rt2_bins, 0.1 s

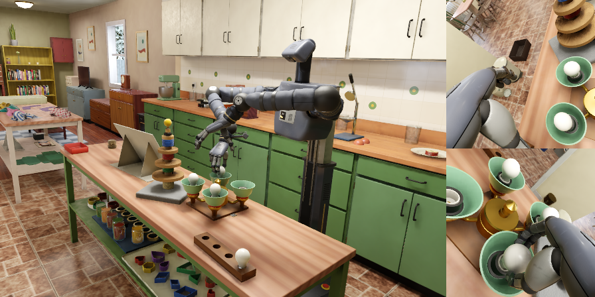R 447 -68 144, -1 0 -100, 83 55 -1, 42, tips 15 18 124, 24 74 125, 6 75 125, -10 40 61, -21 40 55. L 573 140 317, 0 0 -100, -83 56 0, 96, tips 15 22 117, 21 -116 118, 4 -117 119, -12 -117 116, -28 -112 97. Base. Camera 1110 1330 663, -42 -87 -26, -90 43 3

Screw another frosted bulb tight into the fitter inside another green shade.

0 129 128 128 127 127 92 184 128 128 128 128 128 128 128 128 128 128 128 128 127 128 127 128 128 128 128 128 128 0 128 128 128 128 128 128 128 128 128 128 128 128 128 128 128 128 128 128
